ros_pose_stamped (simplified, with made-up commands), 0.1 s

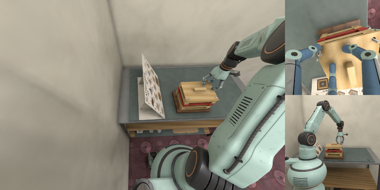R 450 -276 194, 1 0 -100, -70 71 -1, 54, tips 0 -38 148, 29 16 146, -29 17 146. Base. Camera 39 206 737, 54 -3 -84, -5 -100 0
pose: {position: {x: 0.4505, y: -0.2764, z: 0.1936}, orientation: {x: -0.378, y: 0.926, z: -0.003, w: 0.002}}
gripper: {position: 0.0536}
thumb: {thumb_x: 0.0000, thumb_y: -0.0381, thumb_z: 0.1480}
index: {index_x: 0.0287, index_y: 0.0162, index_z: 0.1464}
middle: {middle_x: -0.0287, middle_y: 0.0169, middle_z: 0.1463}
base: {forward: 0.0000, left: 0.0000, turn_left: 0.000}

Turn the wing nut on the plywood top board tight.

pose: {position: {x: 0.4383, y: -0.2598, z: 0.1936}, orientation: {x: -0.377, y: 0.926, z: -0.003, w: 0.001}}
gripper: {position: 0.0518}
thumb: {thumb_x: 0.0000, thumb_y: -0.0341, thumb_z: 0.1470}
index: {index_x: 0.0289, index_y: 0.0162, index_z: 0.1464}
middle: {middle_x: -0.0286, middle_y: 0.0169, middle_z: 0.1462}
base: {forward: 0.0000, left: 0.0002, turn_left: 0.000}
